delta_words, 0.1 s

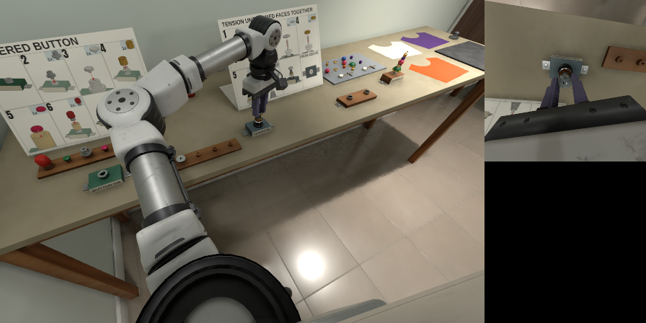R 55 409 556, 0 100 0, -70 0 -71, 24. Base. Camera 1350, 0 77 64, 100 0 0

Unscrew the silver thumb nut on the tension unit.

R ccw 27 close 24 B500500500
